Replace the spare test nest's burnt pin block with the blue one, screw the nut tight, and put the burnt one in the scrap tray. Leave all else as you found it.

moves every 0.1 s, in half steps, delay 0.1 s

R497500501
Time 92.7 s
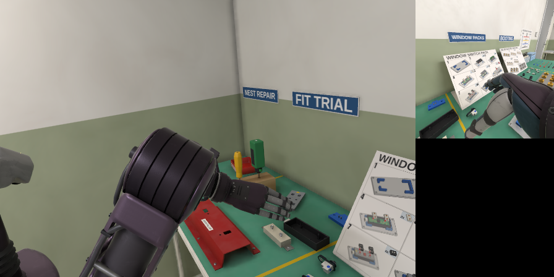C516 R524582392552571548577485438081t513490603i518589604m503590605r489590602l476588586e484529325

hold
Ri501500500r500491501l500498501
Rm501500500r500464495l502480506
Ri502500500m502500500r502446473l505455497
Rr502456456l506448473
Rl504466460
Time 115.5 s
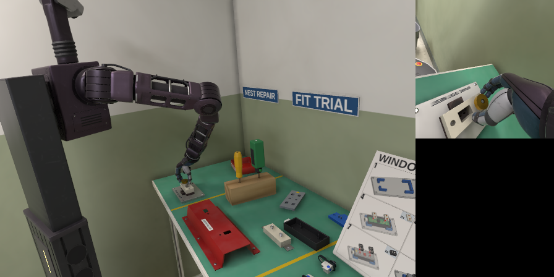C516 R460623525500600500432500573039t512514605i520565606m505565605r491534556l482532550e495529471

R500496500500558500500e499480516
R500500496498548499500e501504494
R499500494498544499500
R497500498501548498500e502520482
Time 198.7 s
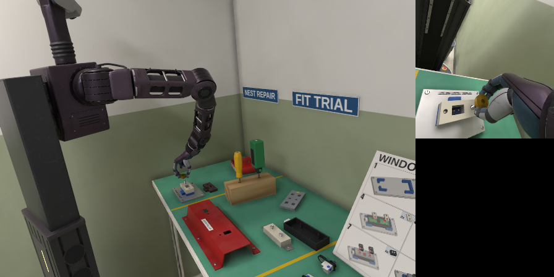C516 R460616525499600501402499520022t513523604i520558605m505558605r492535547l482535543e490519484

R498502499499392497500e466548543
R497500501498392499500
R495500504500390500500
R495500504500390500500
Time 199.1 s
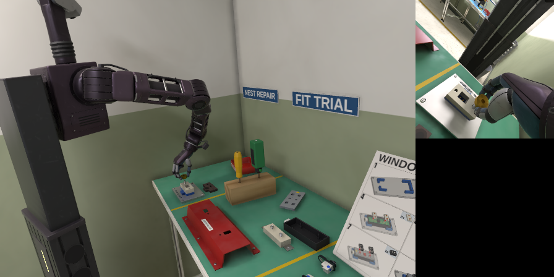C516 R461617524500600500415500448022t513523604i520558605m505558605r492535547l482535543e484528492

R493500503500390500500
R494500501500390500500
R494500501500390500500
R493500500500390500500
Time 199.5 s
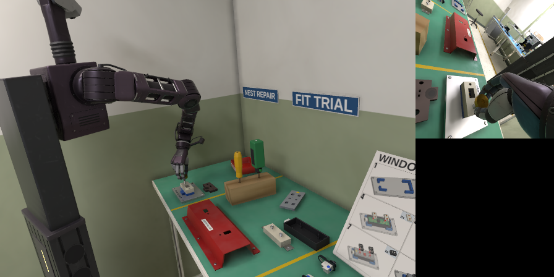C516 R461617525500600500474500403022t513523604i520558605m505558605r492535547l482535543e475527503

R494500501500390500500
R496500500500392500500
R497500498500392500500
R496500500500392500500e490482513
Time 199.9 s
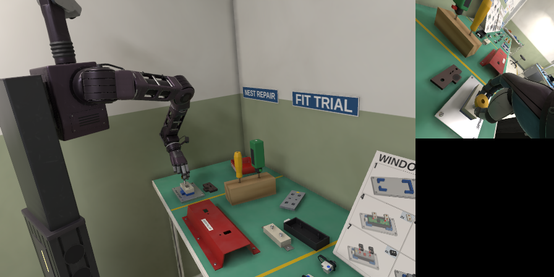C516 R461617525500600500549500413022t513523604i520558605m505558605r492535547l482535543e470523510

R496500500500392500500e503494499
R498500499500396500500e514496490
R498500499500400500500e520498484
R497500501501420498500e523506479
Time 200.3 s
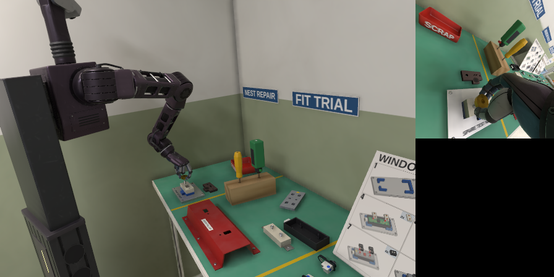C516 R460617525500600499595500470022t513523604i520558605m505558605r492535547l482535543e470520510

R497500501501446498500e524508477
R497500501500472500500
hold
hold
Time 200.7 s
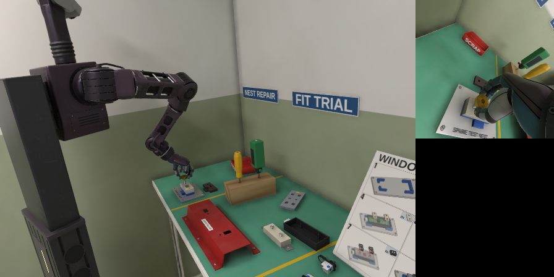C516 R460618525500600499599500512022t513523604i520558605m505558605r492535547l482535543e474521507

hold
R498502499
R498506499
R497510498
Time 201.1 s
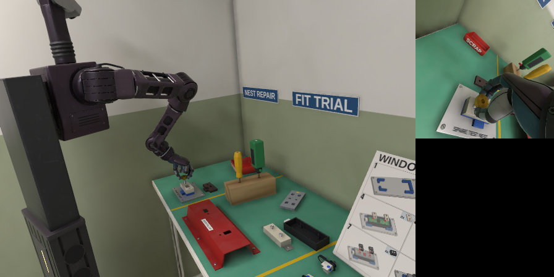C516 R460618525500600499599500512022t513523604i520558605m505558605r492535547l482535543e474521507

R496508500
R497506501m500492498r499501499l500501500
R499506502e504510493
R498506499
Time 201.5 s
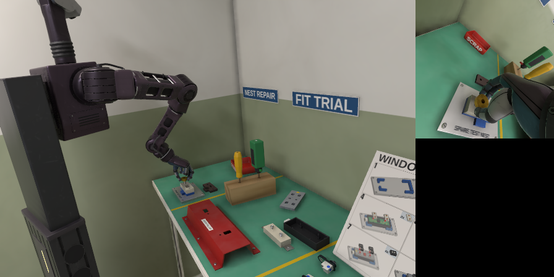C516 R460620525500600499599500512022t513523604i520558605m505558605r492535547l482535543e473523507

R498506499
R498506499
R497506501
R497504501
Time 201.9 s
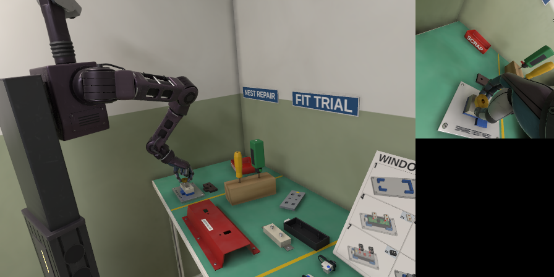C516 R460621525500600499599500512023t513523604i520558605m505558605r491536547l482536543e474525506

hold
R498498499
hold
hold
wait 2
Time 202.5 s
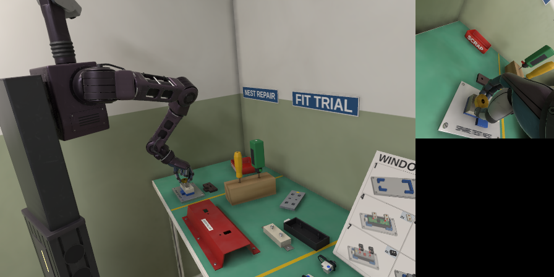C516 R460621525500600499599500512023t513523604i520558605m505558605r491536547l482536543e474525506

hold
R497500501500528500500
R497500501500558500500t502518494
R498500499500588500500e493520500
R500500500500604500500e486516508
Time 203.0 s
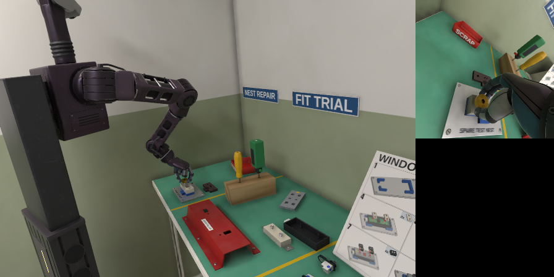C516 R460622525500600499599500486022t513523604i520558605m505558605r491536547l482536543e473527506

R498500499500614500500t502517495i498490498m500493498e484514511
R498500499500614500500i498491498e490510505
R498500499500616500500e497514498
R498500499500616500500
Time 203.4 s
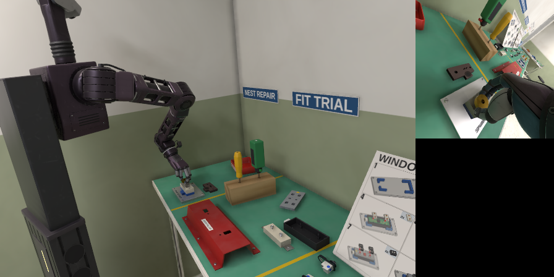C516 R460622525500600500560500420023t513522604i520557605m505558605r491536547l482536543e471529507

R497500498500616500500e514520478
R497500498499614502500
R497500498499614502500
R498500496500614500500
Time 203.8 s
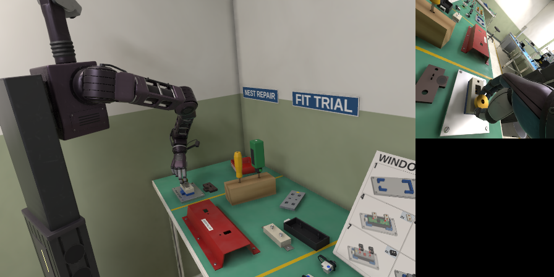C516 R460622525500600500482499402023t513522604i520557605m505557605r491536547l482536543e473533503

R497500498500614500500
R497500498500610500500
R497500498502584501500
R497500498502558501500e527496465
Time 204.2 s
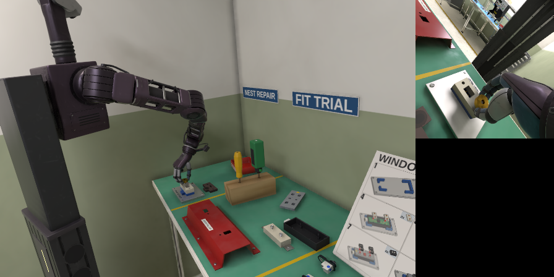C516 R461622525500600499418499443023t512522604i520557605m505557605r491536547l482536543e480536492

R497498501500476500500
hold
hold
hold
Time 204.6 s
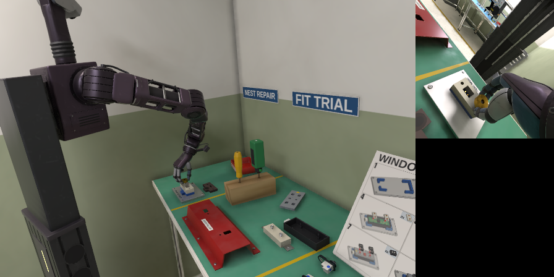C516 R460622525499600499420499439023t514522604i520558605m505557605r491536547l482536543e481536492

hold
R497500498498526499500
R496500500498556499500
R497500498500584500500
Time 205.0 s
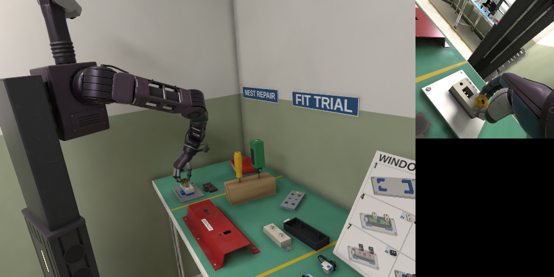C516 R461622525500600499414499449023t513522604i520557605m505557605r491536547l482536543e481536491

R497500498503598499500
R497500498500608500500
R496500500500612500500
R497500501500610500500
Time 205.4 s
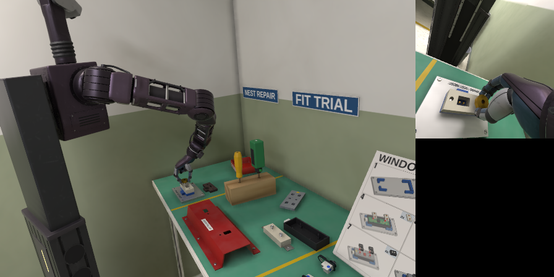C516 R461622525500600499401500515023t512522604i520557605m505557605r491536547l482536543e489535478

R497500501502608501500
R496500500502592501500
R493498500502576501500
R493498503502564501500e497450550
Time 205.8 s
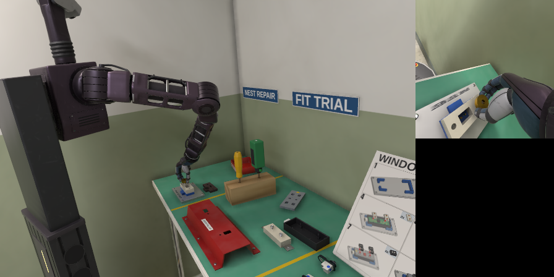C516 R460622525499600500434500575023t512522604i520557605m505558605r491536547l482536543e493529469

R495498504502572501500t505518495i499493498e495476530
R498500503500590500500e498512496
R497500501498604499500e500544467
R497500501498608499500e494576445
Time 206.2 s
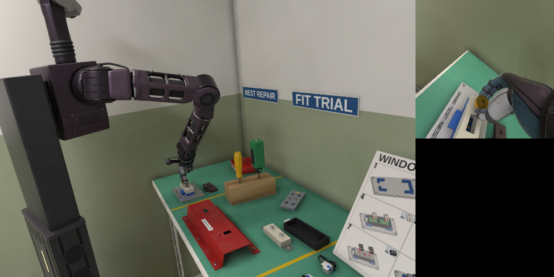C516 R460622525498600501484498599023t512521605i520556605m505556605r491536547l482536543e493523474

R497500498498610499500e482596442
R498500499498608499500
R498500499498600499500
R497502501498586499500e468552525
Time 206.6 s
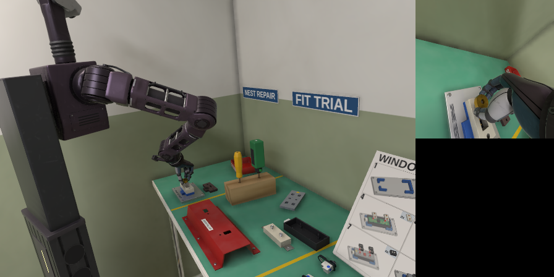C516 R460622525499600501556500583023t514522604i520558605m505557605r491536547l482536543e490539466

R497502501500560500500e478524536
R497500501501530498500
hold
hold
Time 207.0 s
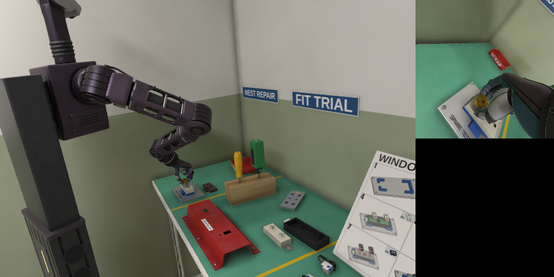C516 R460622525500600501582500558023t514522604i520558605m505557605r491536547l482536543e486545471

hold
R497500501500498500500t501509498i499495499m500497499
R497500501500492500500t499500500i500499500m500499500
R498500499500468500500t500498500i500502500m500502500
R499500502498440499500t500496500i500504500m500504500e522466483
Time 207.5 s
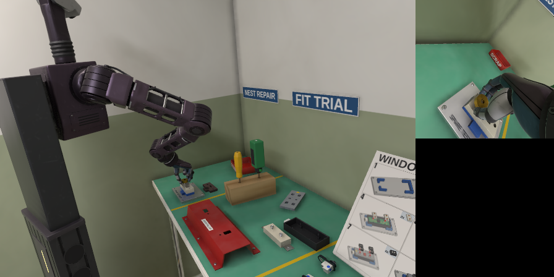C516 R460622525500600501580499559024t514522605i520558605m505558605r491536547l482536543e486545471

R497502501498412499500t500492500i500507500m500507500r500500501l500500501
R499500502500394500500t499493500i500506500r501497503l501498504
R499498502500384500500t499496500i500502500m500503500r500499504l500499503
R499498502500380500500r500498504l501498504e522434507
